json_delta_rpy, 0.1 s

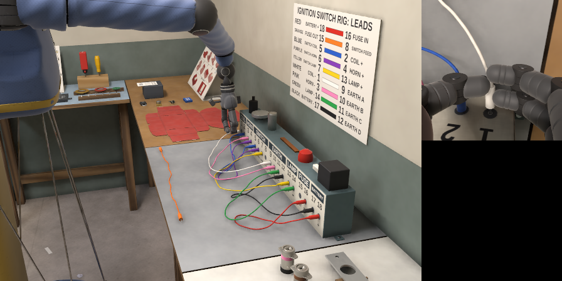R 832 136 52, 4 -15 -99, 8 99 -15, 0, tips 0 -13 159, 15 4 160, -15 12 161. Base. Camera 274 -1563 737, 24 89 -37, 96 -27 -2

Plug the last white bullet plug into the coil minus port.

{"arm": {"position": {"x": 3.9, "y": -0.4, "z": 0.5}}}
